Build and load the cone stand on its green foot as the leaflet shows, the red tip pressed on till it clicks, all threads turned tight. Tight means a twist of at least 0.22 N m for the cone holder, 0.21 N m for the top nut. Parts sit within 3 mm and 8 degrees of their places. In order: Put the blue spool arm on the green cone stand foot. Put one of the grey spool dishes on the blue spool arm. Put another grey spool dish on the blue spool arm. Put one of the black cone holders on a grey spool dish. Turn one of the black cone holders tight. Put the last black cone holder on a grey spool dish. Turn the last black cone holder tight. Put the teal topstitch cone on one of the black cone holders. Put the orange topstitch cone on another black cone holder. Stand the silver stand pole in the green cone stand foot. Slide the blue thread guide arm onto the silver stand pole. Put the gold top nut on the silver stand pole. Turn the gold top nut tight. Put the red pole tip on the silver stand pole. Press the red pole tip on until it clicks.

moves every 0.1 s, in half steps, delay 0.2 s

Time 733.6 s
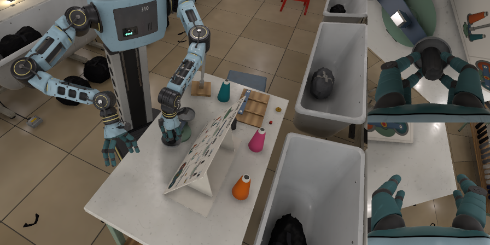C548 R447705387527577442444464426105t518439631i519561631m481561631r481439631e360650441 L491718425500600500560500420037t519530631i519477630m481489631r481515629e520641493

Lt500498500
Lt500495500
Li500503501r500499502
Lt500501501
L504502508t500502500i500503501r500497501
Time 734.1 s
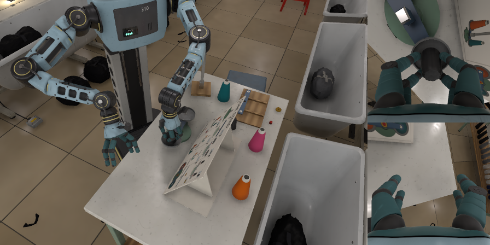C548 R447705387527577442444464426105t518439631i519561631m481561631r481439631e360650441 L491718424500600500563500422032t519527631i519478631m481489631r481517631e520641493

Li500504500m500501500r500495500
Li500505500
Li500505500r500494500
Li500500501
Li500499499r500493499
Li500500499r500492499
hold
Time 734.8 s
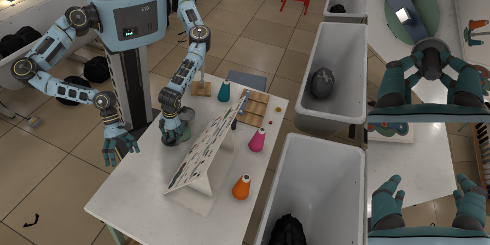C548 R447705387527577442444464426105t518439631i519561631m481561631r481439631e360650441 L491718424500600499563500422031t519529631i519481631m481489632r481516633e521641493

Lr500492499
Lr500491498
Lr500491498
Lr500491498
Li500501500
Li500501500r500491498
Li500501500r500490498
Lt500498500i500504499m500505498r500492497
Lt500494499i500510497m500512495r500486494
Lt500490498i500516494m500517492r500480491
Lt500491498i500516494m500517492r500478490
hold
